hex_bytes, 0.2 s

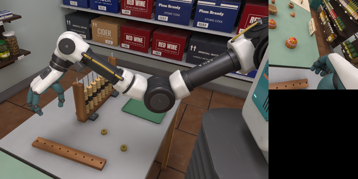R -259 447 530, 0 100 0, -81 0 -58, 52, tips 14 14 124, 21 80 126, 4 80 126, -13 81 121, -27 82 110. Base. Camera 650, 3 57 82, 100 -4 0

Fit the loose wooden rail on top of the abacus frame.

8AC7C89AE8027FE650773800800800800800800800800800800800800800800800800800800
